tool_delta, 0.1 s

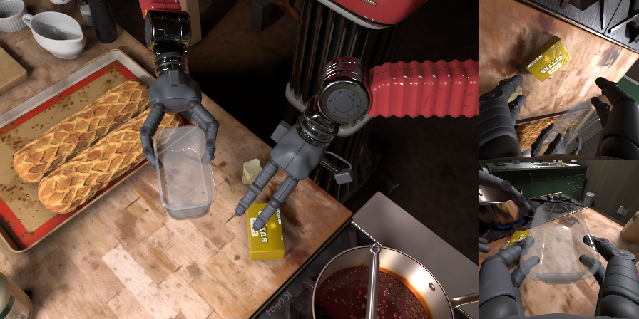R -96 667 461, 13 44 -89, -98 -7 -18, 76, tips 18 -46 146, 18 46 146, -18 42 147, -18 -42 146. L 50 684 396, -41 89 -20, -44 -38 -81, 114, tips 18 65 147, 18 -65 147, -18 -65 147, -18 64 147. Camera 810, 1 82 57, 100 -1 0

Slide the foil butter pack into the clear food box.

R500500500500500500485t500512499i500474496m500475495r500526495 L509497511511514477501t500500500i500500500m500500500r500499500
